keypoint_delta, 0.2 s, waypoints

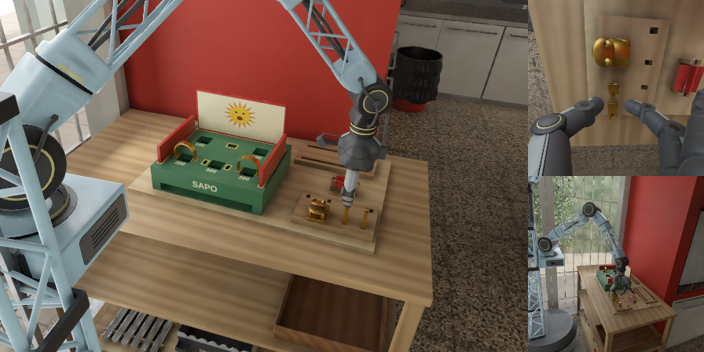R 250 648 904, 1 100 4, 32 -4 95, 30, tips 0 -31 175, 30 119 162, 0 23 177, -30 120 161. Camera 777, 2 56 83, 100 -4 0

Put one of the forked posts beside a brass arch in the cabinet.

R499505499500500495504499506t500499501i500505496m500506502r500505496
